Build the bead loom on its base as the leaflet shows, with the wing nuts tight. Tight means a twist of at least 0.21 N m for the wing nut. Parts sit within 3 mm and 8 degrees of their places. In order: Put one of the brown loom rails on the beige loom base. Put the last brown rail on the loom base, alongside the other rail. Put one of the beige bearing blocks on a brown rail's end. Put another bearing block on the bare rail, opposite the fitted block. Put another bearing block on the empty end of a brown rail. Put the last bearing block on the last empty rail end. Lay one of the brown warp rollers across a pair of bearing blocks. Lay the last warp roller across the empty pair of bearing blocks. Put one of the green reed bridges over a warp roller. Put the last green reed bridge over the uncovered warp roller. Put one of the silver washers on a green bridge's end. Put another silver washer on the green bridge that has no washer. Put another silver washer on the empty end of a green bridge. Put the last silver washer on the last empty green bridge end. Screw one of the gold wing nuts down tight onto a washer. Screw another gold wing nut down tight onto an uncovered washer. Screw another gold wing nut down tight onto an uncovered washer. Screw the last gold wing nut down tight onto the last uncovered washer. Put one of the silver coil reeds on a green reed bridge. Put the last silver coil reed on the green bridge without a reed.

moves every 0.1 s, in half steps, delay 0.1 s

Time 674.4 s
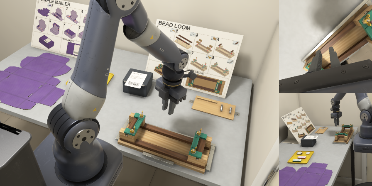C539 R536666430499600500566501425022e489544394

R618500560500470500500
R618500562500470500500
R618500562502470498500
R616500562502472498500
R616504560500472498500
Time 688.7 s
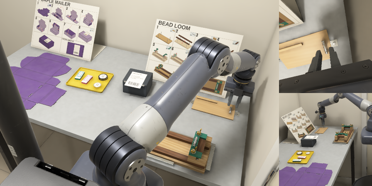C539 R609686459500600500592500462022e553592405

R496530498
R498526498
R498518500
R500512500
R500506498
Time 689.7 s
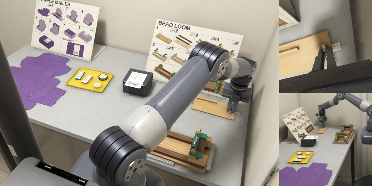C539 R608694459500600500592500461009e554596407

R498472498
R496448498
R481422494
R463408485
R433410474
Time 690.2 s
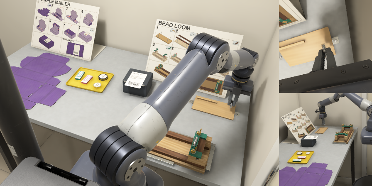C539 R605681458500600500592500461009e551589405

R408424464
R390446458
R379464455
R377482453
R377492453
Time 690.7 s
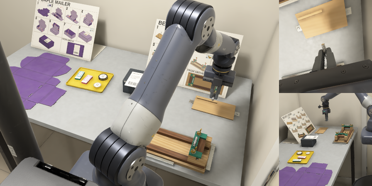C539 R578665448501600500592499461009e534562395

R375498453
R375498453
R375500453
R375500453
R377500453
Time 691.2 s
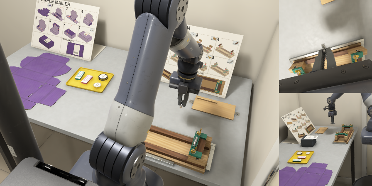C539 R544665435501600500592499461009e515547385

R375498453
R381498454
R392500460500498502500
R411508466
R429516474
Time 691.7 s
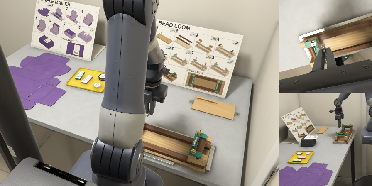C539 R512665424501600500592500462009e499540374

R456524484
R481526494
R496518498
R500506500500500500500
hold
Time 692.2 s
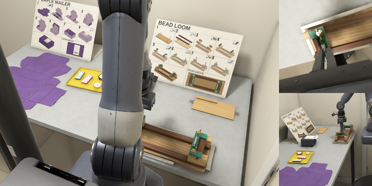C539 R504671421500600500592500462009e496541375

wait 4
R502500500
hold
hold
hold
R500502498
R500506498
R500510500
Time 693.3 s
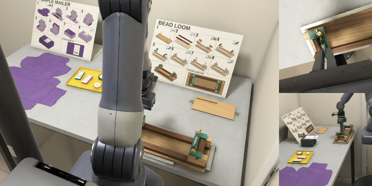C539 R504671421500600500592500462009e496541376

R500510500
R500510500500502500500
R502512500
R502512500
R500510498
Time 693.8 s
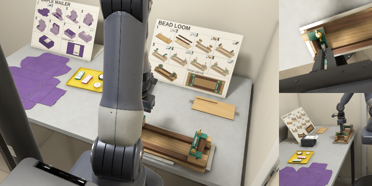C539 R504674421500600500592500461009e497542379

R500510498
R500510500
R500510500
R500508500
R500500500
